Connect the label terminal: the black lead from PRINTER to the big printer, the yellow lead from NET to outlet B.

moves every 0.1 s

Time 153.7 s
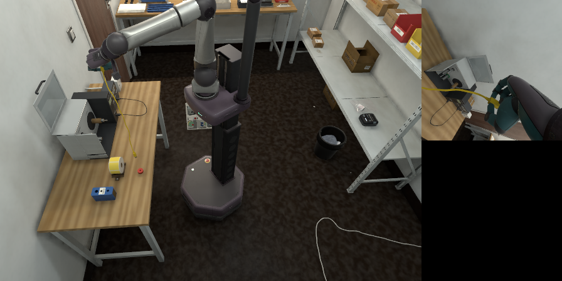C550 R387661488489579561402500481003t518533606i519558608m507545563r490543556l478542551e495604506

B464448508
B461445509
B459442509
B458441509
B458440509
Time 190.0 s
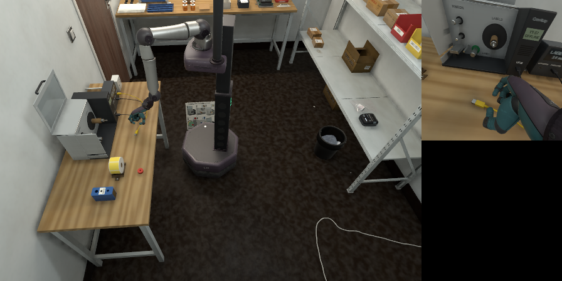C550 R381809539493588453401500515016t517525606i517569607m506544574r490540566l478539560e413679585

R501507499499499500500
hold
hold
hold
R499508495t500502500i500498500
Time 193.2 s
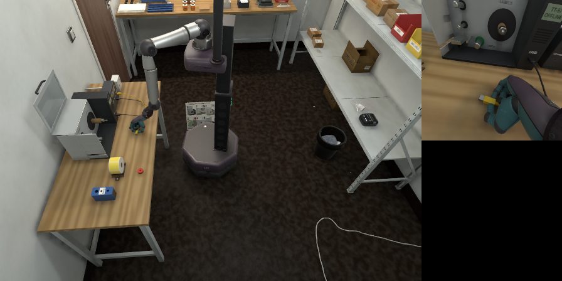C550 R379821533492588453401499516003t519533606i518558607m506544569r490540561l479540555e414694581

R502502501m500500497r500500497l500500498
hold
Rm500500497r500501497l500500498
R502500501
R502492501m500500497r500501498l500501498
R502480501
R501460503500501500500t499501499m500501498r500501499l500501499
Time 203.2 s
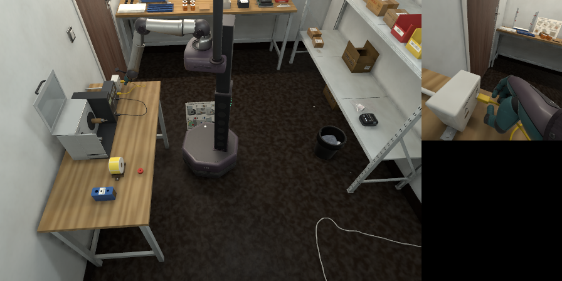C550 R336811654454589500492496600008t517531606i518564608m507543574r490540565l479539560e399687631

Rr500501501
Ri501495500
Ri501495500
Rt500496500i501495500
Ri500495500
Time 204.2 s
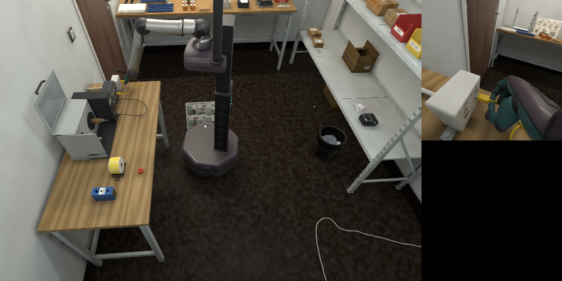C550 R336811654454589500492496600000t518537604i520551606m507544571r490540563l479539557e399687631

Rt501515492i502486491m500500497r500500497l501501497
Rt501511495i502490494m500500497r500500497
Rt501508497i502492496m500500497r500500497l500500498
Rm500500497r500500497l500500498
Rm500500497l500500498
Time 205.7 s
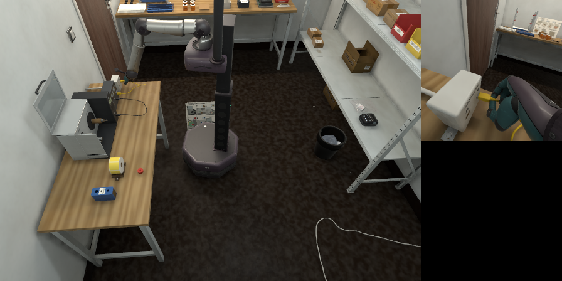C550 R335811653454589500493496600000t517542604i520549606m507545563r490543556l478542551e400688631

Rt503517489
hold
Rt504518489i504482486
hold
hold
R497497499
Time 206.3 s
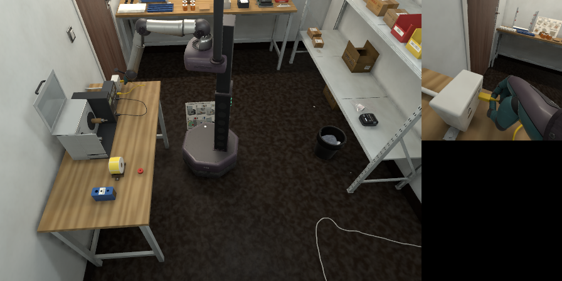C550 R334811653454589500493496600000t516542605i519550607m507545563r490543556l478542551e399689631

R500499500
R502500500
R503500500t504518488
hold
hold
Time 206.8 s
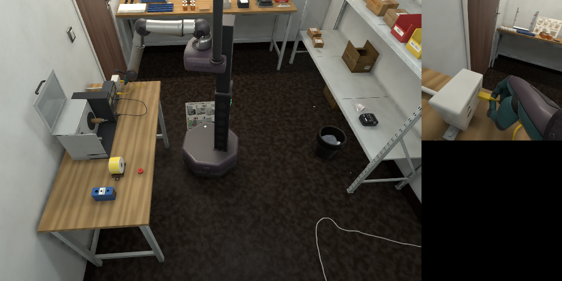C550 R335812653454589500492496600000t516542605i520550607m507545563r490543556l478542551e399689631

R499498500t504516489i504483486
R497498500t503512492i503486490m500501499r500501499
R495497500t502508496i502490494l500501499
R494497499t503509495i503489493
R493497499t503512493i503487491
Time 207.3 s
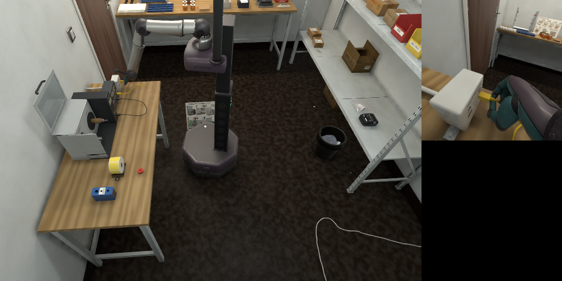C550 R334812653454589500492496600000t516542605i519550607m507546562r490544555l478543550e399689631

R493497499t504514492i504485489l501499501
Rt504516490i504483487m500500501r500500501
R494496500t504517488i504482485
Rt505518487i505481484
hold
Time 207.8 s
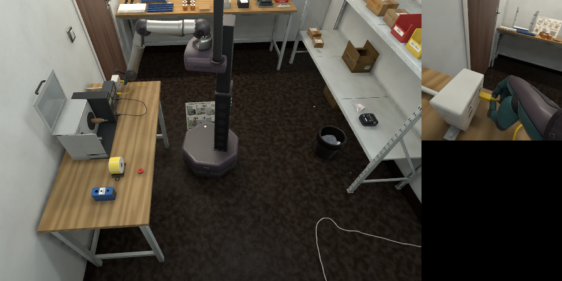C550 R334812653454589500492496600000t516542605i519550607m507546562r490543556l478542551e399689631

hold
Ri505481485
R496497500
R499498500e500499496
R501499501
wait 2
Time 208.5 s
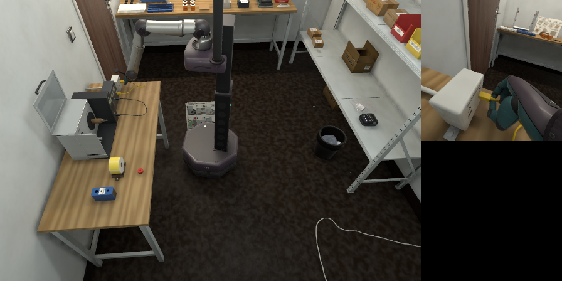C550 R334812653454589500492496600000t516542605i519549607m507546563r490543556l478542551e399689630

hold
R500498500t505518488
Rt504512492i503489490m500499503r500499502l500499501
Rt502499499i500503497r500499503l501498506
Rt502490502i499513500m499499509r500498508l501498505
Rt501488503i498513501m499499509r500498507l500499503
Ri498511502m499499508l500500502
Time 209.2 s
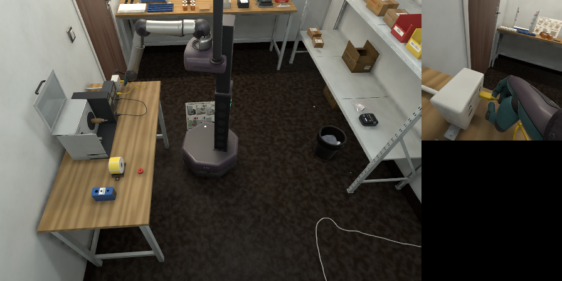C550 R334812652454589500492496600002t518534606i518560607m506544570r490541563l479539556e399689630

Rt500496500i499507501m500500506r500499503
Ri500502500m500501505
Ri500499500r500500501l500500502
hold
hold
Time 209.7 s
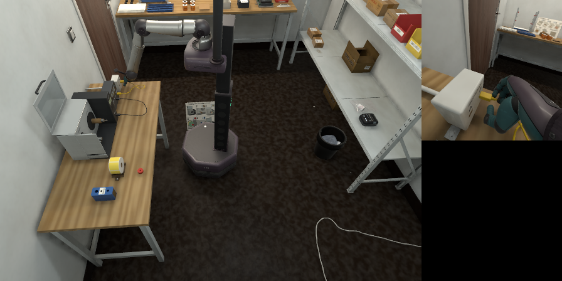C550 R334812652454589500492496600009t517530606i518564608m506543575r490540566l478539559e399689630

Rl501500501
hold
Rm500501501
hold
R503493501
R507482501m500501501
R514467502
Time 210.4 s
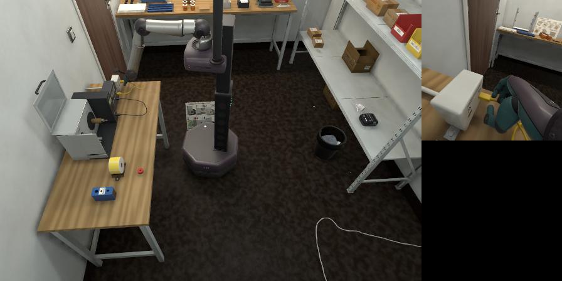C550 R335810653454589500492496600009t517530606i518564608m506544576r490540566l479539559e399687630

R523455502m500500499
R532448503
R541445503
R546445503
R549445504
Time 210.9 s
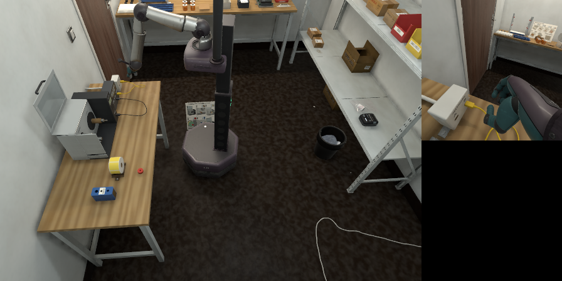C550 R348790654454589500492496600009t517530606i518564608m506544575r490540566l479539559e404663630

R551446504
R551446504
R543456503
R527472502
hold
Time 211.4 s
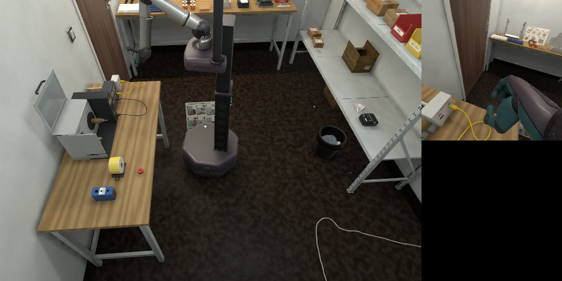C550 R366770655454589500492496600009t517530606i518564608m506544575r490540566l479539559e414642631

hold
hold
hold
R502499501
Rt500497505i499504506m500500504r500500501
Rt500486514i498517515m499505522r500498512l501498505
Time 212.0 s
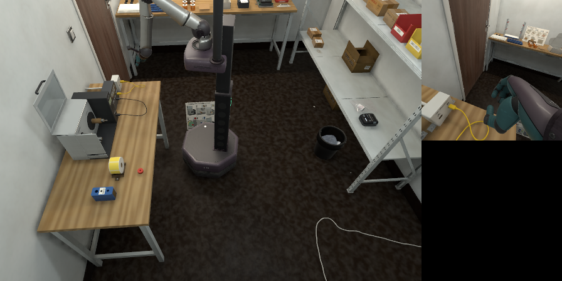C550 R367770655454589500492496600012t517528609i517567612m506544578r490540567l479539560e415641631

Rt501471517i499531516m497528543r499507537l500500526
Rt499465511i504532509m497551543r496541553l497523546
Rt499472503i505523500m499551525r498564540l492558538
Rt497485499i504510498m501532508r499556516l492564514
Ri502503499m501517500r500526501l496541496
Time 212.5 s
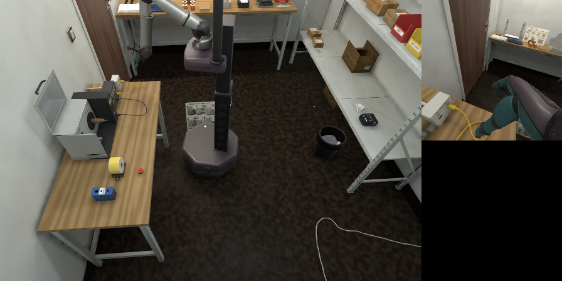C550 R367770655454589500492496600096t516488623i520602625m504600626r488600623l472597606e415641631

Rr500511498
Rl500504498 B500500499
Rl500502499 B499499492
B498498480
B496497465
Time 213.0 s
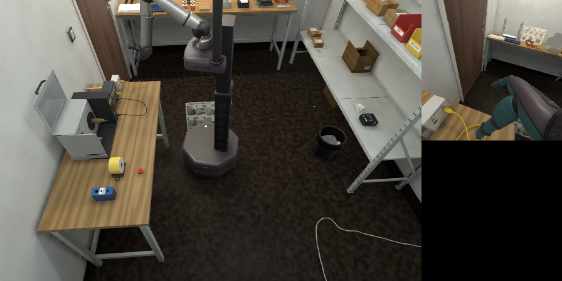C550 R368770660454589502496496600096t515488623i521603625m504606625r487607621l472605602e415641633

B495496451
B493495439
B492494431
B491494425
B491494423
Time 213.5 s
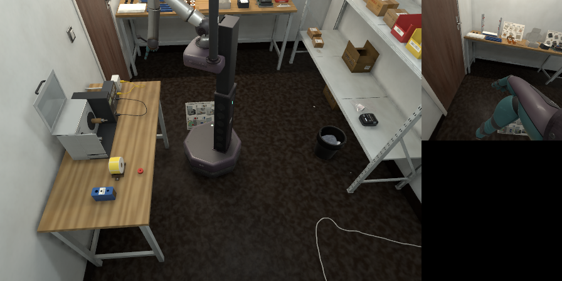C550 R384770693456589513519496598096t515488623i521603625m504606625r487607621l472605602e423641654

B492494424
B493494429
B493494436
B494495446
B495496458
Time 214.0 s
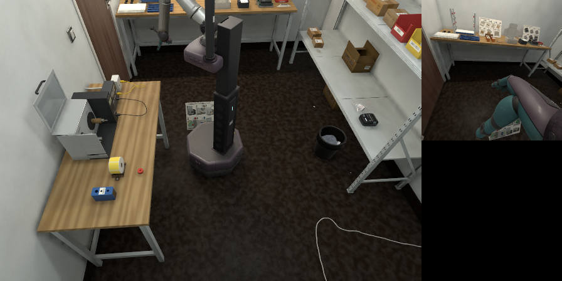C550 R406770721460589522541496591096t515488623i521603625m504606625r487607621l472605602e436641675

B497498472
B499499487
hold
hold
hold
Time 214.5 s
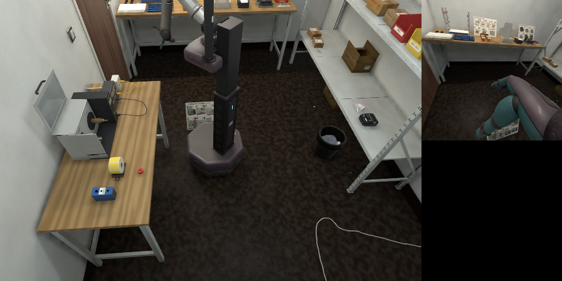C550 R410770724461589524545496589096t515488623i521603625m504606625r487607621l472605602e439641679

hold
R526502507496494497500t500504501i500497500m500495500r500495500l500497502
R551504514492488494500t500512501i500489500m500488500r500487500l501491505
R573506519488484491500t500515501i500490500m500488500r500488500
R580507520487482491500t500513500i500492499m500488500r500488500l500491504
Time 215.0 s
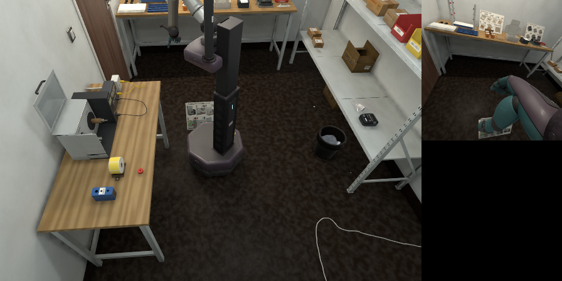C550 R425771729465593511533501595077t515501624i521592626m504594625r487594621l473596606e446638685

R580508519487482490500t500505500i500498499m500495500r500495500l500497501
R580508519488482489500t500503500i500497500m500495500r500496500l500498501
R579508518489482488500t500508500i500496500m500498500r500498500l500497501
R578508518489483488500t500501500i500499500m499500500
R578508518489483488500i500499500m500499500
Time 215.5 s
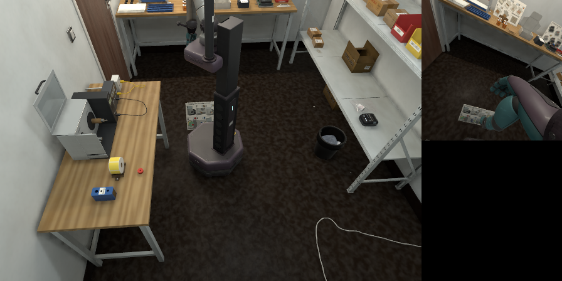C550 R455775735479597490511513599064t515509624i521588625m504589625r488589621l472591609e470635701

R577508518490484487500
R577508518491484487500
R573508517492485487500
R553505512494490491500
R529502506
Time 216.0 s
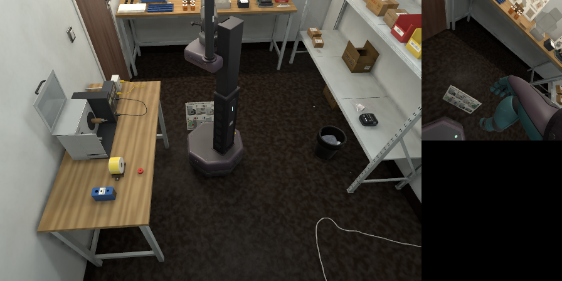C550 R487778743500597474493525596067t515506624i521588625m504588625r488589621l472590609e492636708

R509500501499498498500
hold
hold
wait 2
R500499498
hold
